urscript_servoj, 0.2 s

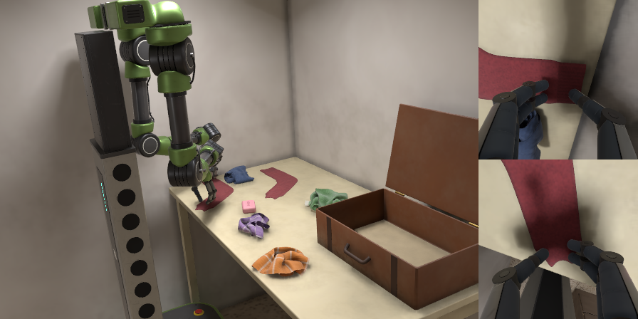R joints -54 -9 99 38 -75 108, 237 101 36, 0 0 -100, 51 -86 0, 28, tips 0 -23 146, 12 22 146, -12 22 147. L joints 16 -12 102 -39 -81 -100, 370 372 36, 1 0 -100, -4 100 0, 31, tips 0 25 146, 12 -23 147, -12 -24 147. Torso joints 711. Base. Camera -359 -1692 815, 38 87 -31, 90 -42 -9
servoj([-0.9361, -0.1530, 1.7247, 0.6576, -1.3140, 1.8866]) # right
rq_move(197) # right
set_thumb([0.000, -0.023, 0.146]) # right
set_index([0.012, 0.022, 0.146]) # right
set_middle([-0.012, 0.022, 0.147]) # right
servoj([0.2715, -0.2079, 1.7751, -0.6807, -1.4151, -1.7441]) # left
rq_move(192) # left
set_thumb([0.000, 0.025, 0.146]) # left
set_index([0.012, -0.023, 0.147]) # left
set_middle([-0.012, -0.024, 0.147]) # left
set_torso([0.711])
set_base([0.000, 0.000, 0.0000])

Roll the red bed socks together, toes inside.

servoj([-0.9357, -0.1491, 1.6770, 0.6675, -1.2781, 1.8568]) # right
servoj([0.2712, -0.2042, 1.7279, -0.6863, -1.3804, -1.7152]) # left
set_thumb([0.000, 0.024, 0.145]) # left
